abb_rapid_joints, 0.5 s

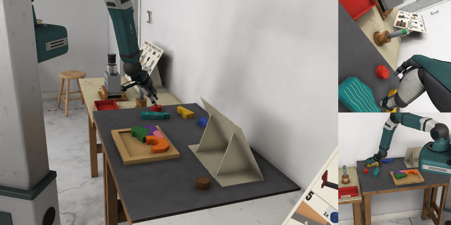R joints 22 79 85 -33 -43, 637 -244 68, 13 -50 -86, 98 19 4, 45, tips 15 6 124, 15 88 125, 6 44 74. Torso joints 909. Base. Camera -734 -574 557, 92 18 -36, 20 -98 4
MoveAbsJ [21.8,78.8,85.2,-32.6,-43.0], vmax, fine, tool0;
g_MoveTo 45.0;
Set_thumb [15.3,5.6,124.4];
Set_index [14.7,87.6,125.3];
Set_middle [6.3,43.5,74.0];
Set_torso [908.5];
Set_base [0.0,0.0,0.0];

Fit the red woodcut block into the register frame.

MoveAbsJ [19.6,84.7,72.2,-26.0,-48.8], vmax, fine, tool0;
g_MoveTo 44.8;
Set_thumb [15.2,5.3,124.4];
Set_index [14.7,88.2,125.2];
Set_middle [6.3,43.7,73.9];
Set_base [0.2,0.0,0.0];
